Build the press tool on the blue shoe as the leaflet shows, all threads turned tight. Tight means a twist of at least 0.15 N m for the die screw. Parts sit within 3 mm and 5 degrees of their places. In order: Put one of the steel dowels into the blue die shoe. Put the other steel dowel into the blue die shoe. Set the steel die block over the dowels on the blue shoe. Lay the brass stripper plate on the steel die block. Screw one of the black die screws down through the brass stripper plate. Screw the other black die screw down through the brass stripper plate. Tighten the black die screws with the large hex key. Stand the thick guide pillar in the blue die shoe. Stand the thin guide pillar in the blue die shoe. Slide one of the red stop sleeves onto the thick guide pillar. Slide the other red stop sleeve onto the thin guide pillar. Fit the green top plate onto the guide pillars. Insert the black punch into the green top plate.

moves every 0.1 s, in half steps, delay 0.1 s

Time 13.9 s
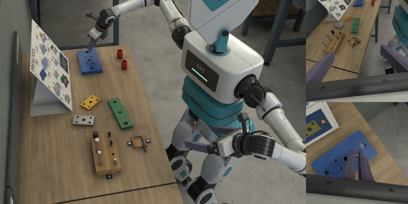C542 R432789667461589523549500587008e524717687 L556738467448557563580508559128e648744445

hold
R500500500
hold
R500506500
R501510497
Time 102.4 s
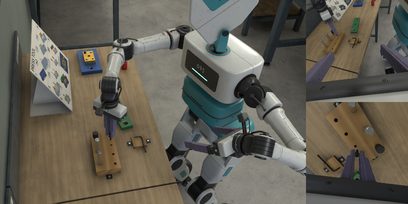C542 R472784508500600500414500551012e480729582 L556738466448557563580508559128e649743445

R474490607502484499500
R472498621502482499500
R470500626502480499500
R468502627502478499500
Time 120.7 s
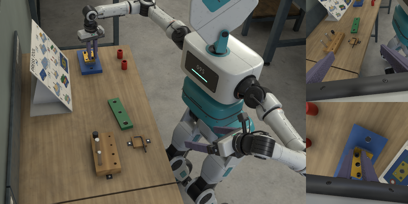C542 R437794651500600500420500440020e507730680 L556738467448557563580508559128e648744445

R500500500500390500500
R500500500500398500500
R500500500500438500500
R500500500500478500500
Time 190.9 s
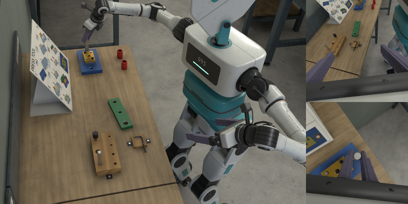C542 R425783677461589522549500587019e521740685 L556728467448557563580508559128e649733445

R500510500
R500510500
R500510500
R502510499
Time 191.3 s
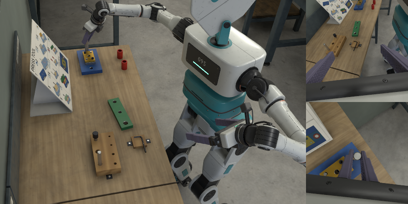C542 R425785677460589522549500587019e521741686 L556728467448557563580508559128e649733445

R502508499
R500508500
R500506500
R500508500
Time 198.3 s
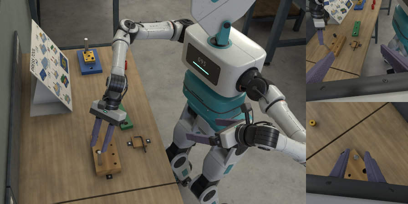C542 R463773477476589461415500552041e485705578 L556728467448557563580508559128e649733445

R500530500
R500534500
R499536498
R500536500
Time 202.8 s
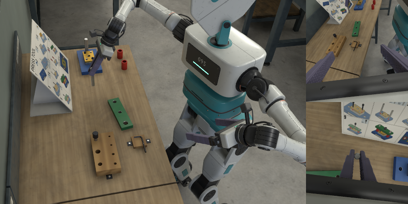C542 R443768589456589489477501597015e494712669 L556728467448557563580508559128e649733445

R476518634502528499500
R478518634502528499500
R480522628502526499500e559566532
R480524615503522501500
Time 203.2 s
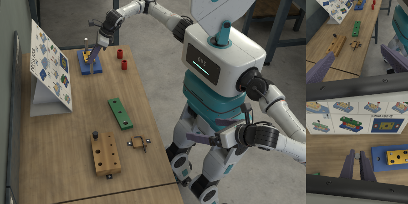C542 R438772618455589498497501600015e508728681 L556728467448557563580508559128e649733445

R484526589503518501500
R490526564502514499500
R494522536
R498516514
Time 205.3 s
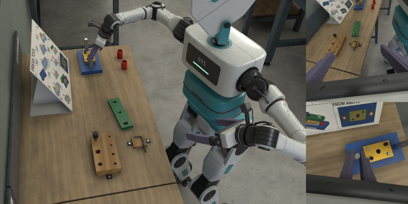C542 R435787640454589506512500599015e520738686 L556728467448557563580508559128e649732445

R500508500
R500508500
R500510500
hold
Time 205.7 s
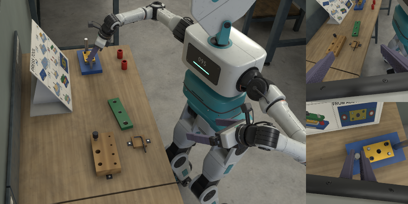C542 R434787639454589506512500599015e520738686 L556728467448557563580508559128e649732445

R498500501
R500500500
hold
hold
hold
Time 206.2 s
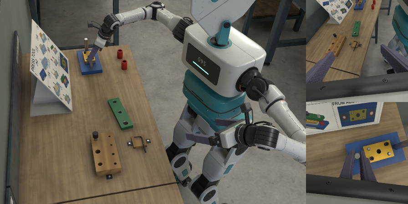C542 R434787639455589506512500599015e520738686 L556728467448557563580508559128e649732445

hold
R500502500500500500513
hold
hold
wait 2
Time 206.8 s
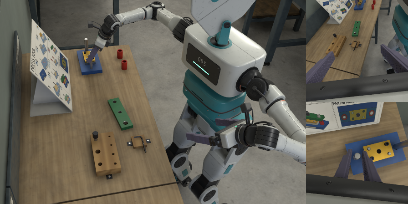C542 R434788639454589506512500599028e520738686 L556728467448557563580508559128e649732445

hold
hold
R500492500
R500480500
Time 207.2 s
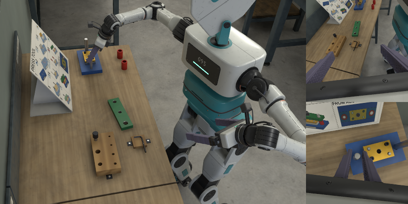C542 R434788639454589506512500599028e520738686 L556728467448557563580508559128e649732445

R500466500
R503456501500500500503
R510454508499506498500
R521460521500514500508
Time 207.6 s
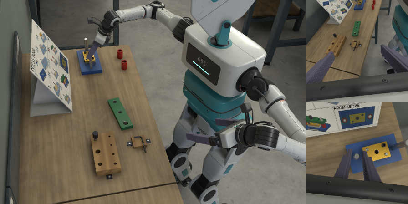C542 R435781640454589506512500599028e519737686 L556728467448557563580508559128e649732445

R537476536500524500500e519524502
R552492551499534498517
R566508562499542498500
R577520570501548497507e560516516
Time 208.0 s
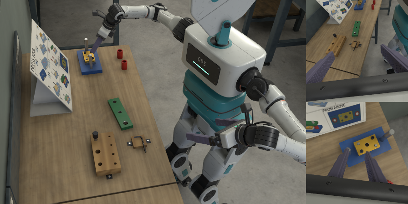C542 R442775647456589513529501596045e523741686 L556728467448557563580508559128e649732445

R581524575498550496500e567498517
R582524572498550496507e576482522
R578526568501546497500e573468519
R568528561501542497503e567464515
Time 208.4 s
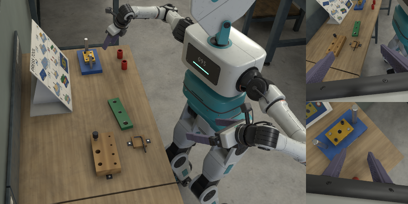C542 R460780663465590526562501578059e539742690 L556728467448557563580508559128e649732445

R552528546499534498500e550476508
R537528532499522498500e533496500
R519524518499512498500e520502500
R505518506e506500499
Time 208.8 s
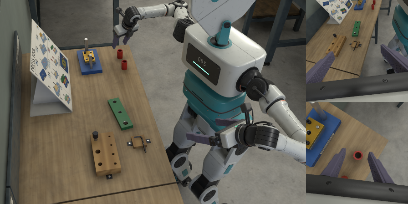C542 R472786673474590534580500560062e551738692 L556728467448557563580508559128e649732445

R503510501
hold
hold
hold
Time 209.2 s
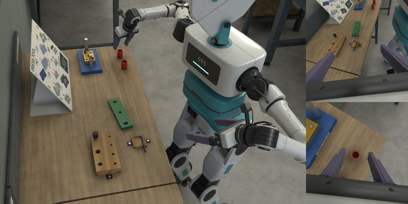C542 R473788674475590534581500559062e552738692 L556728467448557563580508559128e649732445

R497506499
R497512499
R498522501
R498530501
R497534499
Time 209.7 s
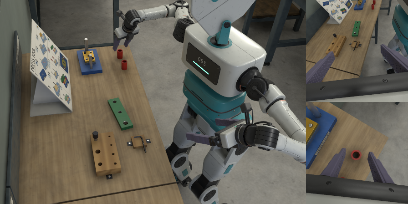C542 R472791674475590534581500559062e552738692 L556728467448557563580508559128e649732445

R497532499
R500524500e499504498
R500516500e499506498
R500508500e502504499
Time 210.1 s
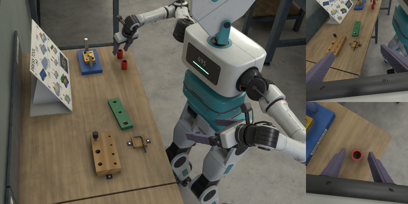C542 R472798674475590534581500559062e552737692 L556728467448557563580508559128e649732445

hold
R500500500
R500500500500500500460
R500500500500500500460
R500500500500500500460
hold
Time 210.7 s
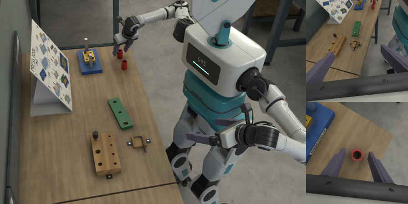C542 R472799674475591534581500559062e552738692 L556728467448557563580508559128e649732445

R500500500500500500460
R500500500500500500464
hold
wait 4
R500492500
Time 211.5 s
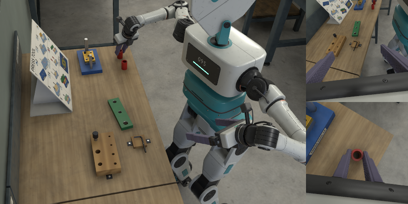C542 R472799674475591534581500559031e552738692 L556728467448557563580508559128e649732445

R496480500
R485466500500496500500
R470454501500492500500
R451446503502486499500e461494501
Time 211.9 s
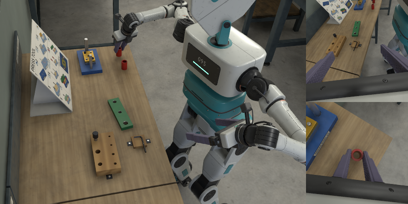C542 R470793674474591533580500561031e551737692 L556728467448557563580508559128e649732445

R433442502503482501500e448496498
R418440503501478502500
R407440503500476500500
R403442505501474502500
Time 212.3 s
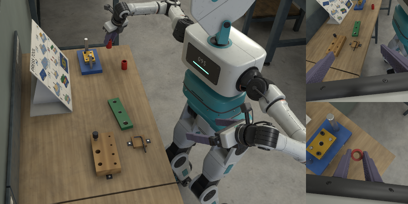C542 R454781675470591530570500571031e540735692 L556728467448557563580508559128e649732445

R403442505501474502500
R411448504501476502500e437484483
R419458502501480502500e446488483
R437476503501484502500
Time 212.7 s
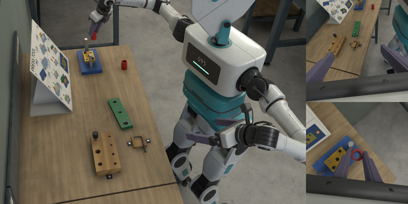C542 R434769676465591523555500583031e525730689 L556728467448557563580508559128e649732445

R457492502501488502500
R477502502
R492508502501498502500
hold
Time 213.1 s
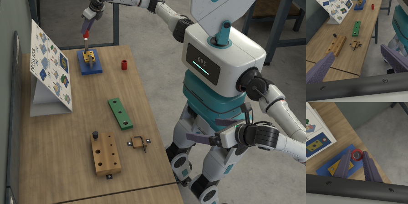C542 R425768676463591521549500587031e518728686 L556728467448557563580508559128e649732445

R500502500
R500500500
hold
R502500499
R502504499
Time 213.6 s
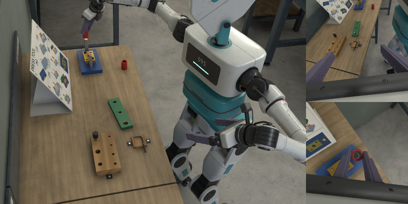C542 R425769676463590521549500587031e518728686 L556728467448557563580508559128e649732445

R502508499
R500514500
R500520500
R500528500
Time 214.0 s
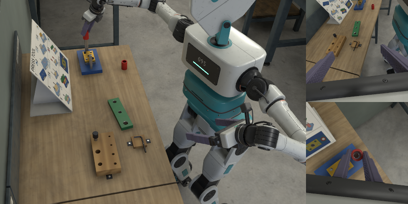C542 R425771676463590521549500587031e519728687 L556728467448557563580508559128e649732445

R500538500
R500548500
R502552499
R502554499e508506503
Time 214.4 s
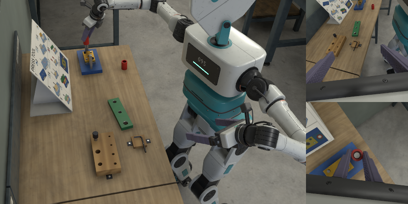C542 R425781676463590521549500587031e520728687 L556728467448557563580508559128e649732445

R501552502e504510500
R500542500e503504501
R500532500
R502520499
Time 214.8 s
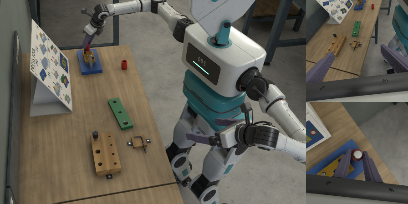C542 R425792676463590521549500587031e521729688 L556728467448557563580508559128e649732445

R499508498
R500502500
hold
hold
R500504500500500500513
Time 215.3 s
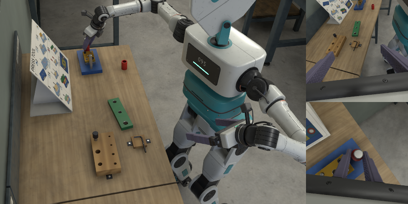C542 R425793676463590521549500587031e521729688 L556728467448557563580508559128e649732445

hold
hold
hold
hold
hold
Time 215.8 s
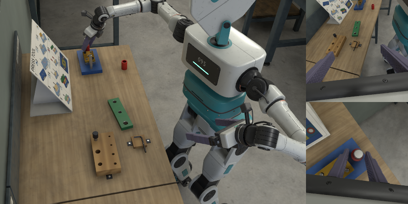C542 R425794676463590521549500587044e521729688 L556728467448557563580508559128e649732445

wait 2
R500490500
R500480500
R502466499
R502454499
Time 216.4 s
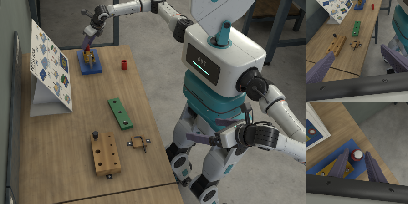C542 R425792676463590521549500587044e521729688 L556728467448557563580508559128e649732445

R505444497
R513442494499504498503
R531456486498510496500
R550474475497516495506e507510501
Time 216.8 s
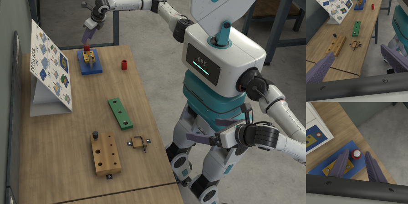C542 R427780676463591521550500587044e522729688 L556728467448557563580508559128e649732445

R572492465495524494500
R588506457494530492503
R597516453493532490500
R600518449491534491504
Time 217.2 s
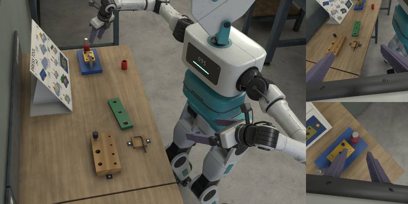C542 R442777668471593524564501577053e525730689 L556728467448557563580508559128e650732445

R602518448491534491500
R602520448491534491503
R596522451490532492500e527482510
R587526455490530492500e524470509
